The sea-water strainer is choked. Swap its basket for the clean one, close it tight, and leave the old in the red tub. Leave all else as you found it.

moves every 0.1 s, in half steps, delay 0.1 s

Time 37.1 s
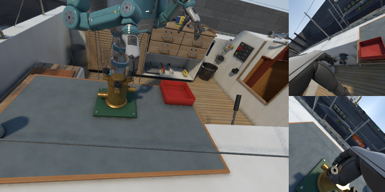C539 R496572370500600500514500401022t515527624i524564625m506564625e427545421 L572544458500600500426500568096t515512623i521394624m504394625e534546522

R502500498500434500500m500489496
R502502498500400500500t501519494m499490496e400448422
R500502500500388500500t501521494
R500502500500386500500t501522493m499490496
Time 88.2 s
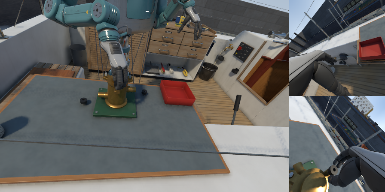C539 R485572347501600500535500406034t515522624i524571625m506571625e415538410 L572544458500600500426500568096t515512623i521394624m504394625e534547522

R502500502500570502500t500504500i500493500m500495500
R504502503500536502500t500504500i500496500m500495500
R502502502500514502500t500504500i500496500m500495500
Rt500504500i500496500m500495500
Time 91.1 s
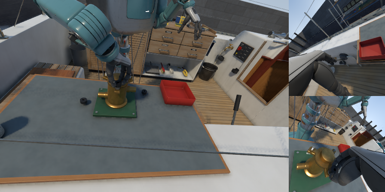C539 R486572348501600500558500581019t515529624i524563625m506563624e423516376 L572545458500600500426500568096t515512623i521394624m504394625e534547522

R498502500500446502500t500501500i500499500m500499500
R498502500500486500500t500499500i500501500m500501500
R498502500498516500500t499499500i500501500m500502500
R498502500498546500500t500499500i500502500m500502500
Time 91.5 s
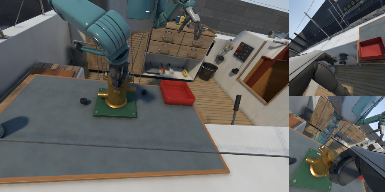C539 R486572348500600500530500595022t515527624i524565625m506564624e435514372 L572544458500600500426500568096t515512623i521394624m504394625e534547522

R500502500500578500500t500498500i500503500m500503500
R500500500500598500500t500495500i500505500m500506500
R500498500500606498500t500496500
R500498500500608498500
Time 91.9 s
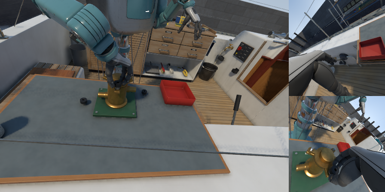C539 R485572348499600500578501563030t514524624i524569625m506569624e422516377 L572544458500600500426500568096t515512623i521394624m504394625e534547522

R500500500500606498500i499502501m500501501e419504548
R500500500498606498500
R502498500500604498500e454516550
R502498502500602498500
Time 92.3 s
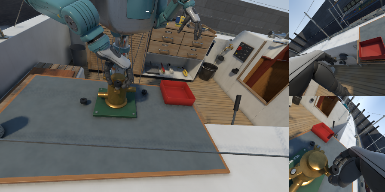C539 R485572348499600500599501489034t514522624i524572626m506571625e404517386 L572544458500600500426500568096t515512623i521394624m504394625e534547522

R502500502500604498500e511566571
R502498498498606498500
R500498498498608500500
R500500498500608500500
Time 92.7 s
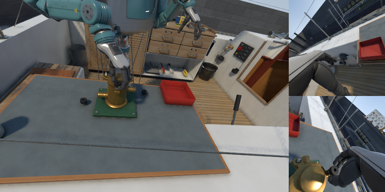C539 R486572348500600500565500424034t514522624i524572626m506571625e405529400 L572544458500600500426500568096t515512623i521394624m504394625e534547522

R502500500500608500500
R502500502500594500500t501504501i500494500m501495500
R502500504500560502500i500493500
R502502502500530502500t501505500i500493499m500495499
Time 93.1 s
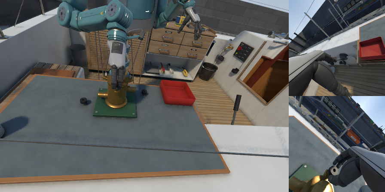C539 R485572348501600500499500400029t515524624i524568626m506569626e425542412 L572545458500600500426500568096t515512623i521394624m504394625e534547522

Rt500506500i500495500m500495500
Rt500504499i500497499m500499499
Rt501513496i499494498m500496498
Rt502521493i499490496m499492496
R500500500500482500500t503523492i498488496m499491496
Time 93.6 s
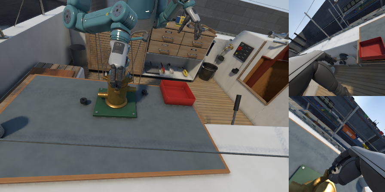C539 R485572348500600500491500400022t515527624i524564625m507565625e430543413 L572544458500600500426500568096t515512623i521394624m504394625e534547522

R500500498500440502500m499491497
R500500498500404502500t503522493m500491497
R500500500502388500500
R500502500502386500500
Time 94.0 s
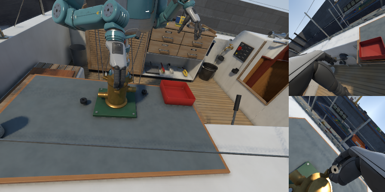C539 R485572348499600500529500404020t515528624i523563625m506563624e418539410 L572544458500600500426500568096t515512623i521394624m504394625e534547522

R500502502502384500500
R500502502502386500500
R500502502502392500500
R498502500502396500500e515440430
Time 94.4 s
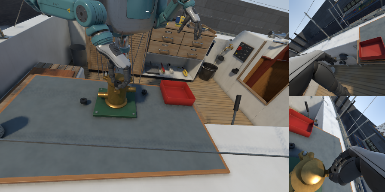C539 R486572348499600500591501459020t516528624i523563625m506563624e402520392 L572544458500600500426500568096t515512623i521394624m504394625e534547522

R498502500502396500500
R498502500502394500500
R498502502502390500500
R498502502502386502500
